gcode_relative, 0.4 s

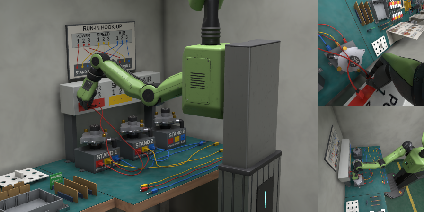R 712 -84 267, 48 -46 -75, 5 86 -50, 0, tips 15 37 124, 16 58 125, 7 45 63, -10 43 56. Base. Camera -804 1500 733, 57 -80 -21, -81 -58 -1

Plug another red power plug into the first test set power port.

G91 G1 X8.5 Y-1.0 Z0.2
